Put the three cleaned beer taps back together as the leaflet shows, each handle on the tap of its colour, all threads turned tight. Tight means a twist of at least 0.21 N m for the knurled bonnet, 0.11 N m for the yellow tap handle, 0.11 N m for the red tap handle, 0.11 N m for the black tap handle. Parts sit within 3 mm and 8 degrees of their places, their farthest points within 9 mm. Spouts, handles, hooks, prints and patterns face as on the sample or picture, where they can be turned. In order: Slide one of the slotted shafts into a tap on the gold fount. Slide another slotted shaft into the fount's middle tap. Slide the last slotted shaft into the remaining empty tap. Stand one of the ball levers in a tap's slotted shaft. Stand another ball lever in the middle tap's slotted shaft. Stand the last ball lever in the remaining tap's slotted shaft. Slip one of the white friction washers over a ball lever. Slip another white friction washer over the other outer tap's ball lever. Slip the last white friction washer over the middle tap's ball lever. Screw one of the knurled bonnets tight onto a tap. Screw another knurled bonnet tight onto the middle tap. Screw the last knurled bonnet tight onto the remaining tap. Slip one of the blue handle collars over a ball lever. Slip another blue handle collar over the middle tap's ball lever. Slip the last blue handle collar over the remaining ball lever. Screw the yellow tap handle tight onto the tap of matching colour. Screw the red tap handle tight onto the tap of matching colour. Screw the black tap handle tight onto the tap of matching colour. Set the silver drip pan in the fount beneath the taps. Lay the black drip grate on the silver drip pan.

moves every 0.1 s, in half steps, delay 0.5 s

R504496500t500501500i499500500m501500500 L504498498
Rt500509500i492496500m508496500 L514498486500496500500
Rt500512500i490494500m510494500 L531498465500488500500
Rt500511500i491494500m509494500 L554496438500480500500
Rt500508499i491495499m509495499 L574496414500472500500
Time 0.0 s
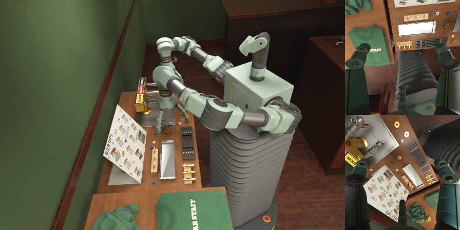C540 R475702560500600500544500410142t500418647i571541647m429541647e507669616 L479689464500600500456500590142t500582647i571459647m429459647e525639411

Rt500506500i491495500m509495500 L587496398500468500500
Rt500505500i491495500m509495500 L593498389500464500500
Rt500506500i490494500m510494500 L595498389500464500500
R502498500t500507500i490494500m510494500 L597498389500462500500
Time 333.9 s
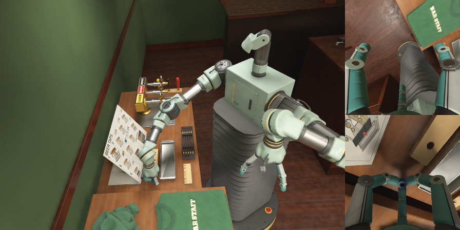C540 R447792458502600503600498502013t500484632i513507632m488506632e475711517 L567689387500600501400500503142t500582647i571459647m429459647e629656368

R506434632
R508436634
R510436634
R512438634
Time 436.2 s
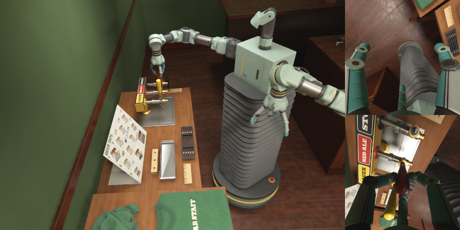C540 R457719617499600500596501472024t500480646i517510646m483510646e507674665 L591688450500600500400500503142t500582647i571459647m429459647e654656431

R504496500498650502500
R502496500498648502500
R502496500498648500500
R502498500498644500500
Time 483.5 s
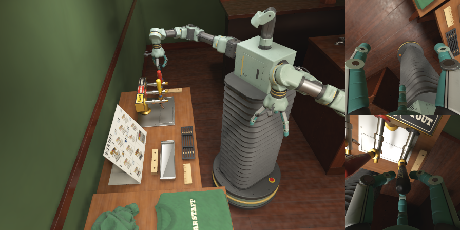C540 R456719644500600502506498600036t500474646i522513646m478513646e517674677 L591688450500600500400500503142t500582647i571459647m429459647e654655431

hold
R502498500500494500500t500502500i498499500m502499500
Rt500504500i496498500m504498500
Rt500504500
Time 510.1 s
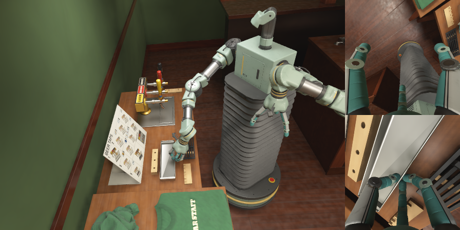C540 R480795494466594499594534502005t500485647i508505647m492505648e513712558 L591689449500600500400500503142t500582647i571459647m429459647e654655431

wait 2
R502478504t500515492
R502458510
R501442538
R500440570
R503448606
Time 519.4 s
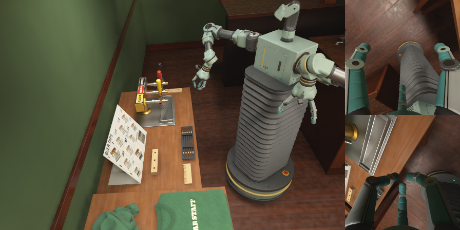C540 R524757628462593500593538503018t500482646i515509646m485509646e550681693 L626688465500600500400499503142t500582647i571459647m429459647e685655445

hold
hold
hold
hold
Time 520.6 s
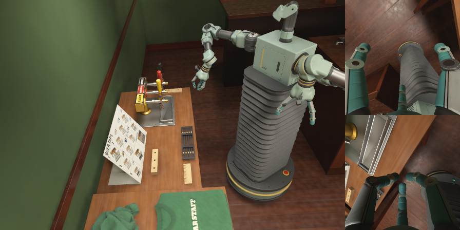C540 R522758627463593500593537503018t500482646i515509646m485509646e551681693 L624689464500600500400500503142t500582647i571459647m429459647e686655446

R481514382482544500500
R481514380482546498500
R481512380482546500500e439530378
R481512380482546500500e449532377
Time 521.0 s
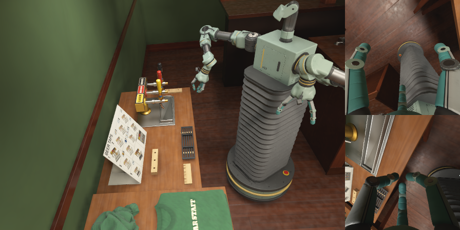C540 R521759619463593500593537492018t500482646i515509646m485509646e546683688 L624688465500600500400500503142t500582647i571459647m429459647e687655446

R479512379482546500500e457530379
R479514379482546500500
R481514380482546498500
R481514380482544498500e479520381
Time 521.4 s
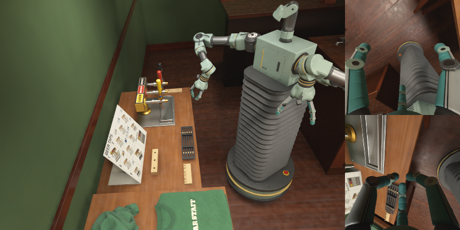C540 R517762598464593501586534462018t500482646i515509646m485509646e531689665 L624689464500600500400500503142t500582647i571459647m429459647e687655446

R481512380480544501500e483504378
R479512381480544501500e487492374
R479512383482546500500e495496376
R479512383482546500500e505512378
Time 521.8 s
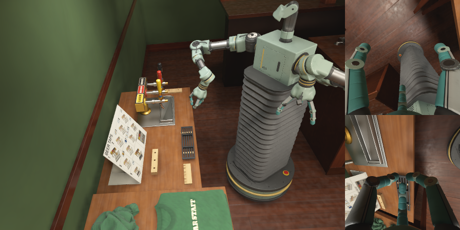C540 R514765580464593501575530441018t500482646i515509646m485509646e526692650 L624689464500600500400500503142t500582647i571459647m429459647e687655446

R479512381482546500500e513522386
R479512381480546501500
R481514382482546500500
R481516384482544500500
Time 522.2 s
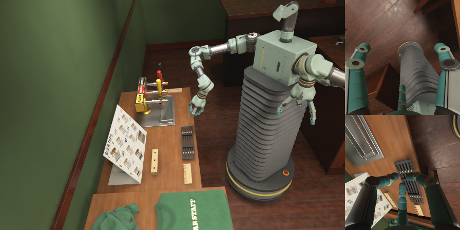C540 R511767561465594500558522421018t500482646i515509646m485509646e523694631 L624689464500600500400500503142t500582647i571459647m429459647e687655446

R481516386482544500500
R483518398484540500500
R486516412486534500500
R490516436488526500500
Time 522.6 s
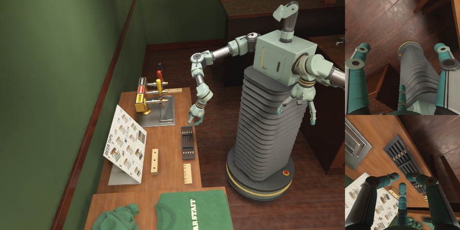C540 R507770541465594501535513407018t500482646i515509646m485509646e524697611 L624689464500600500400500503142t500582647i571459647m429459647e687655446

R493514458492520500500
R495508478494512502500
Re511500480
hold
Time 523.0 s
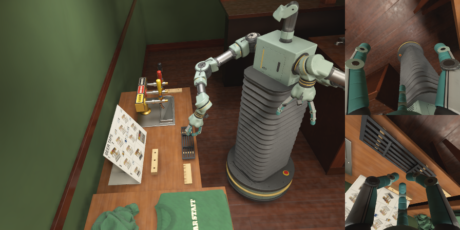C540 R504773522466594501512505401018t500482646i515509646m485509646e531702593 L624689464500600500400500503142t500582647i571459647m429459647e687655446

hold
hold
hold
hold
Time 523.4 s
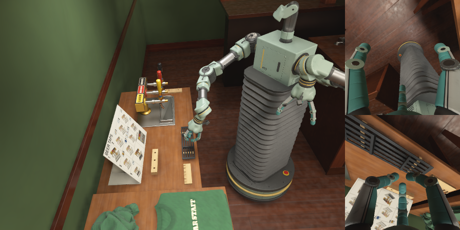C540 R503776515466594500500501400018t500482646i515509646m485509646e537705582 L624689464500600500400500503142t500582647i571459647m429459647e687655446

hold
hold
R500496506
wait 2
R502498506
hold
R502498504
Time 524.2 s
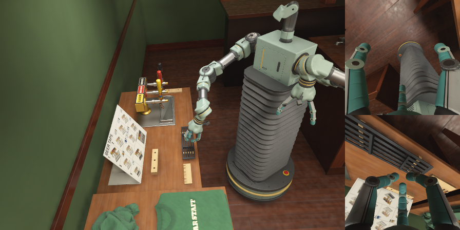C540 R503776514466594500500500400018t500482646i515509646m485509646e536704582 L624689464500600500400500503142t500582647i571459647m429459647e687655446

hold
R500510502
R500530502
R498552500
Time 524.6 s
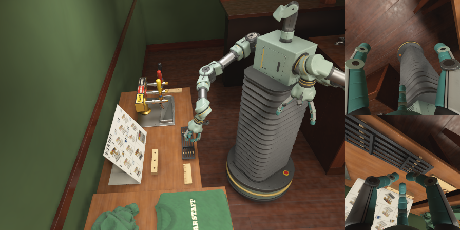C540 R503776515466594500500500400018t500482646i515509646m485509646e536704583 L624689464500600500400500503142t500582647i571459647m429459647e687655446

R498566500
R498566498498502500500e533534469
R500560500e529526471
R500546502
R502534504500500500500
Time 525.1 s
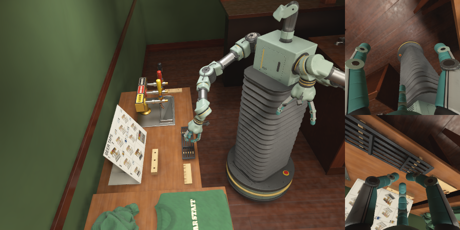C540 R503777515466594500500500400018t500482646i515509646m485509646e537705582 L624689464500600500400500503142t500582647i571459647m429459647e687655446

R502520504
hold
R500504504i501500501
hold
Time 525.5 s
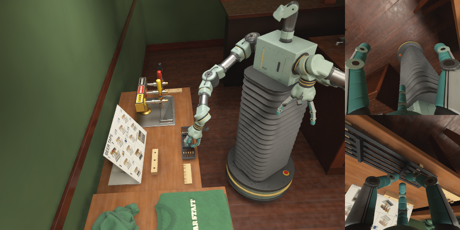C540 R502788514466594500500500400018t500482646i515509646m485509646e541711579 L624689464500600500400500503142t500582647i571459647m429459647e687655446

Rt500505500i499499502m504498500
Ri499499502
R500500506t500500501i499499502m504497500
Rt500498500i498498502m504497500
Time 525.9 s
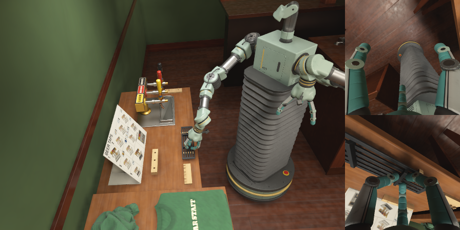C540 R502793514466594500500500400017t500482646i513508645m485509646e543713577 L624689464500600500400500503142t500582647i571459647m429459647e687655446

Ri503501501m504497500
Rm505497500
Rm505497500
Rt500511495i490493494m511493492
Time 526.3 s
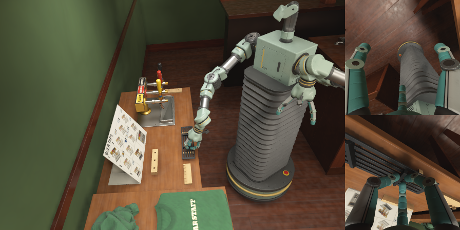C540 R502793514466594500500500400012t500485647i510507645m487507647e544713577 L624689464500600500400500503142t500582647i571459647m429459647e687655446

Rt500520489i478487485m522487482
Rt500523487i474485481m525485478
Rt500518490i481488486m519488484
Rt500517491
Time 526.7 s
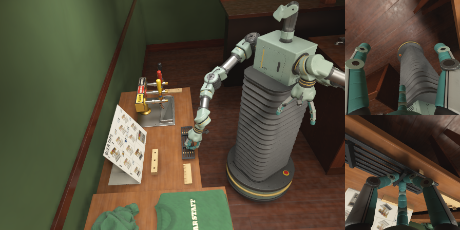C540 R502793514466594500500500400009t500483647i508506645m491505647e544713577 L624689464500600500400500503142t500582647i571459647m429459647e687655446

hold
hold
R502476504
R502456510
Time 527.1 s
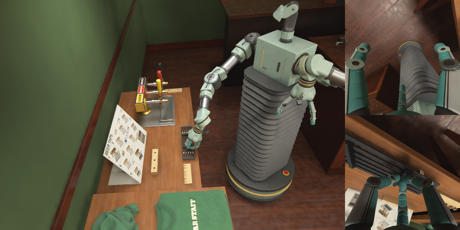C540 R502793514466594500500500400002t500486646i505504644m495504645e544713577 L624689464500600500400500503142t500582647i571459647m429459647e687655446

R505436534
R510430566
R511440604t500520489i479487484m523487481
R511452628t500523487i477485481m525485478
R506466644500498500500t500525485i474484478m528484475
R502476648
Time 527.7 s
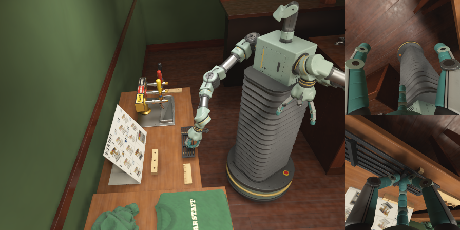C540 R502790515466594500500500400003t500485646i505504644m494504645e542712578 L624689464500600500400500503142t500582647i571459647m429459647e687655446

R494484650
R488490648
R478496649
R470500647
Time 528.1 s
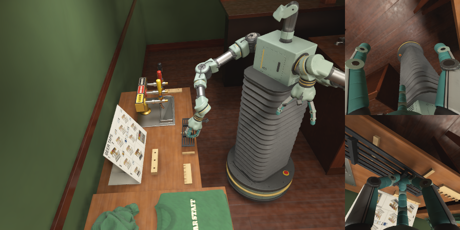C540 R503781530465594500500500400002t500486646i505504644m494504645e531706595 L624689464500600500400500503142t500582647i571459647m429459647e687655446

R458502645500498500500e507486624
R450504639e513484616
R438506634
R427508628
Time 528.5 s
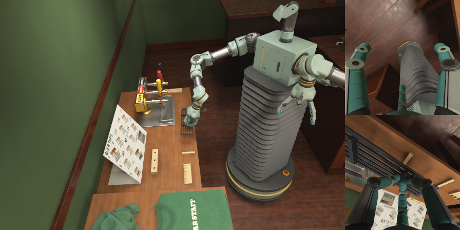C540 R501779554465594499501500400002t500486646i504504644m494504645e525703619 L624689464500600500400500503142t500582647i571459647m429459647e687655446

R413510618502500500500
R405514607
R402514587502498502500
R408514567
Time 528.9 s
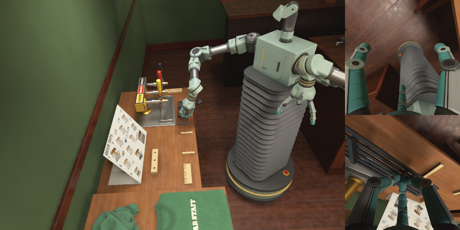C540 R494779577465594499502499400002t500486646i504504644m494504645e525701641 L624689464500600500400500503142t500582647i571459647m429459647e687655446

R425512544e498506486
R445510526e493506476
R468506513
hold
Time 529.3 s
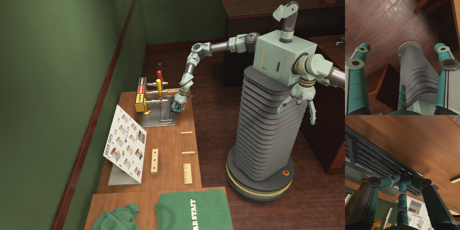C540 R480782595465594499502500400002t500486646i504504644m494504645e528700654 L624688465500600500400500503142t500582647i571459647m429459647e687655446

hold
hold
L502498502
hold
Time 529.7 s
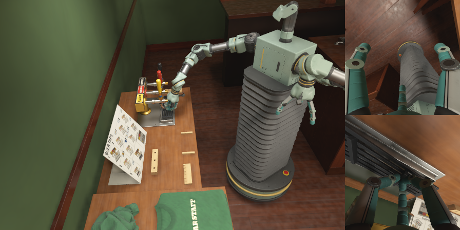C540 R467785602465594499503500400002t500486646i504504644m494504645e529701654 L624688465500600500400500503142t500582647i571459647m429459647e687655446

hold
R502498502504498506500
R500498500508496510500
R498500500508492508500
R496500500504490506500
R496500500502490502500
hold
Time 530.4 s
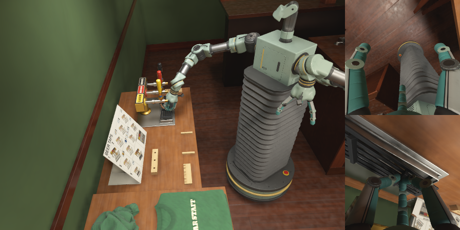C540 R466785602465594499503500400002t500486646i504505644m494504645e528701653 L624689464500600500400500503142t500582647i571459647m429459647e687655446

hold
hold
hold
hold
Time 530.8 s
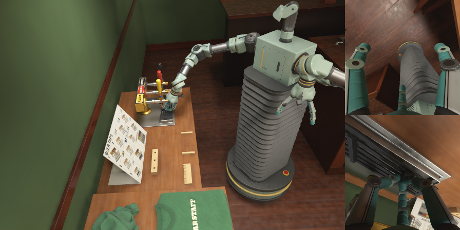C540 R465785602461592501506504400002t500486646i504505644m494504645e528701652 L624689464500600500400500503142t500582647i571459647m429459647e687655446

hold
R504496498
hold
hold
hold
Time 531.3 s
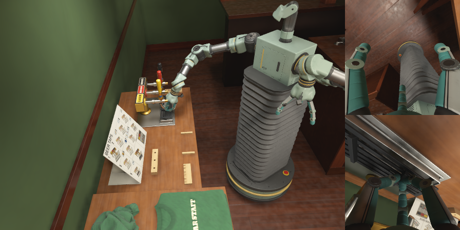C540 R465786602461592500509504400002t500486646i504505644m494504645e528701652 L624689464500600500400500503142t500582647i571459647m429459647e687655446

hold
R502498500
R502502500502498500500
R504506500504498500500
R504510500
R504512500504498500500
R502512500504500500500
R502510502504500500500
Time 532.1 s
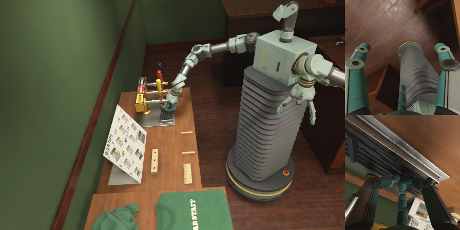C540 R465786602461592500509504400002t500486646i504505644m494504645e528701652 L624689464500600500400500503142t500582647i571459647m429459647e687655446

R502504502
hold
hold
hold
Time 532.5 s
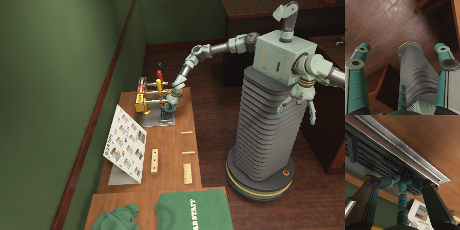C540 R466788602461592502510506401002t500486646i504505644m494504645e528702651 L624689464500600500400500503142t500582647i571459647m429459647e687655446

R502500504502498500500
R502502506
R502504506
R502506506502500500500
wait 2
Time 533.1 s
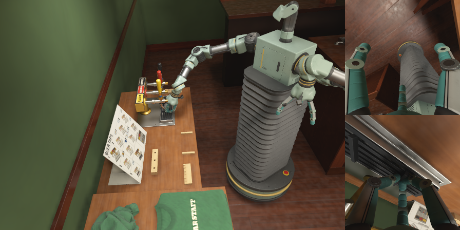C540 R465789602461592503510507401002t500486646i504505644m494504645e528703650 L624689464500600500400500503142t500582647i571459647m429459647e687655446

hold
hold
Ri476483478
hold
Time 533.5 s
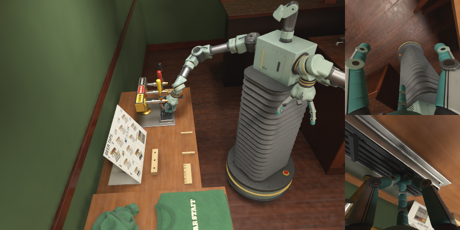C540 R465789602461592503511508401002t500486646i503505644m494504646e528703650 L624689464500600500400500503142t500582647i571459647m429459647e687655446

R502494502
hold
R502494504
R502496504
R502500502502500500500
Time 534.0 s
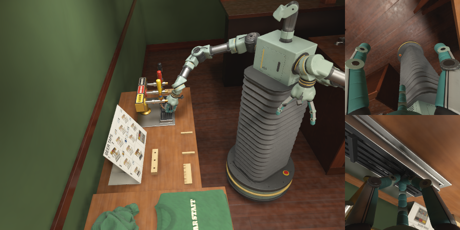C540 R466790602461592504511509401002t500486646i504505644m494504645e528704650 L624689464500600500400500503142t500582647i571459647m429459647e687655446

R502504502
R502506500
R502506500502500500500
hold
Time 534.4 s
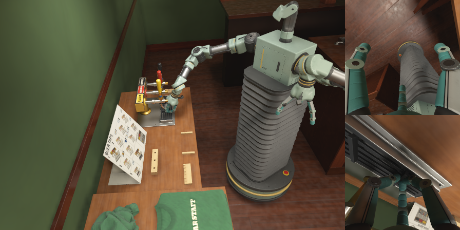C540 R466790602461592504511508401002t500486646i504505644m494504645e528703650 L624689464500600500400500503142t500582647i571459647m429459647e687655446

hold
R502506502
hold
hold
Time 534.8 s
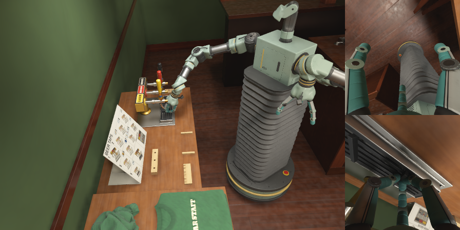C540 R466790603461592504511509401002t500486646i504505644m494504645e528704650 L624689465500600500400500503142t500582647i571459647m429459647e687655446

R502504502
R500502502
R500502500
hold
R500502498
hold
R500502500
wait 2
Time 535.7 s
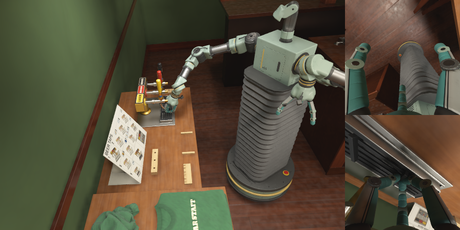C540 R465790602461592505511510401002t500486646i504505644m494504645e528704649 L624689464500600500400500503142t500582647i571459647m429459647e687655446

hold
R502500500
hold
Rt500518489i481487484m522487482
Rt500506497i493495496m508495495
Rt500499500i501500500m499500500
Rt500498500i502501500m499501500
Rt500498500i503502500m498502500
Ri502501500
hold
Rt500499500
hold
Ri502501501
hold
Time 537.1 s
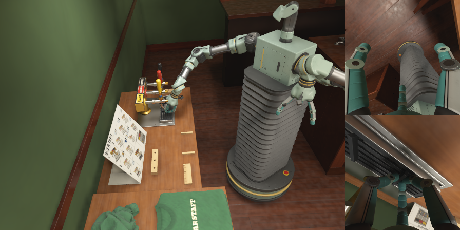C540 R465790602461592505511510401008t500483646i505506643m491505646e528704649 L624689464500600500400500503142t500582647i571459647m429459647e687655446

Ri503501501
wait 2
R510486502500496500500
R518472502502492500500i503501502
R532460503506480498500
R546454503508470496500t500501500i502501501m499501500
R556454502512460496500t500502500i504501501m496502500
R562454502512456494500i505501501m495502500
R564452502514452494500e505454538
R564454502514452494500t500496501i507503501m494503501
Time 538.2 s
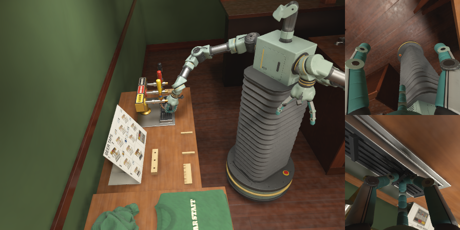C540 R466789602461592505512510401010t500482646i508507644m490506646e528703650 L624689464500600500400500503142t500582647i571459647m429459647e687655446

R560456502512456496500t500487501i513507501m488507501
R552462503512462496500t500486501i513507501m488507501
R542470503508470496500m491505500
R530478503506478496500
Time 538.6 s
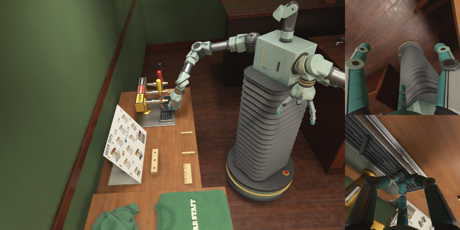C540 R474782602462593502531515406013t500484646i511508645m488507646e529697657 L624689465500600500400500503142t500582647i571459647m429459647e687655446

hold
hold
hold
hold
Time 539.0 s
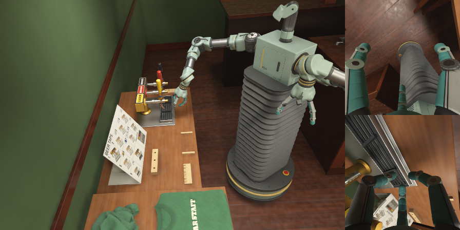C540 R484775603464593500554520418036t500473647i522513647m478512647e530691662 L624689464500600500400500503142t500582647i571459647m429459647e687655446

R494502500498508500500t500505500i496497500m504498500
R484508500494518500500t500513500i489493500m511494500
R472516501490528500500t500513500
R464520501486536500500t500503499i496498499m504498499
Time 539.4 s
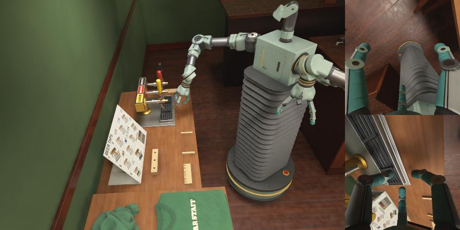C540 R487772603466594499562522425045t500469647i526515647m474515647e530689664 L624689464500600500400500503142t500582647i571459647m429459647e687655446

R458524501486542500500t500507497i490495496m510495496
R456526501484544500500t500503499i497498499m503498499
R456528501484546500500t500508498i491495497m508495497
R456526499484546502500t500510496i489494494m511494494
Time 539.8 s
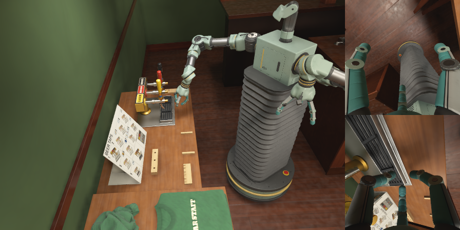C540 R485774603466594499556519420027t500480647i519511647m481511647e530690663 L624689464500600500400500503142t500582647i571459647m429459647e687655446

R456526501484544502500t500497501i502501501m497502501
R458524501484542500500t500495502i506503503m495503503
R464520501486536500500t500493503
R470518503490530500500m497502502
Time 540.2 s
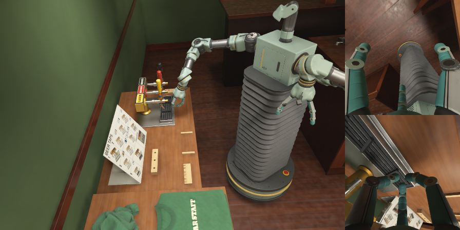C540 R479778603466594499538513409015t500484645i513508645m487508645e530693661 L624689464500600500400500503142t500582647i571459647m429459647e687655446

R476516501492520502500t500499501
R482516500496512502500
R484516500e495510476
R486518500
